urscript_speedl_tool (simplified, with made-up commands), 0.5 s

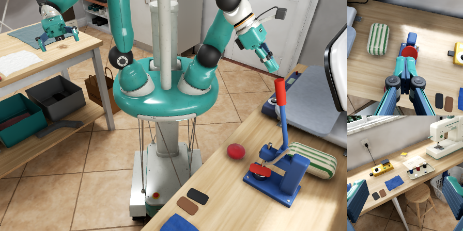R -369 359 791, 42 17 -89, -90 15 -40, 96. L 289 377 671, 59 73 -33, -49 0 -87, 0. Camera 858, 0 64 77, 100 0 0

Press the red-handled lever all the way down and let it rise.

right: speedl(in_tool([0.000, 0.000, 0.000, 0.00, 0.00, 0.00]), a=5)
right: rq_move(0)
left: speedl(in_tool([0.050, 0.014, 0.109, -0.02, 0.02, 0.02]), a=5)
left: rq_move(255)
